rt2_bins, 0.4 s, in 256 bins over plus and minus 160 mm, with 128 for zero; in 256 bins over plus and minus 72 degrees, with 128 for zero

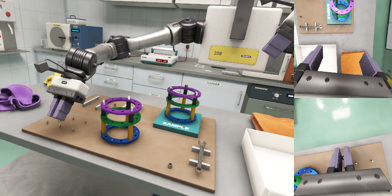R 696 -462 80, 63 -1 -78, -2 -100 -1, 9. L 435 64 296, -7 -45 -89, -98 19 -2, 94. Camera 1055 -87 317, -89 -29 -34, -34 94 8

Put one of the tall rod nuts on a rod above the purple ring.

0 96 177 176 128 128 124 237 128 128 128 128 128 128 0
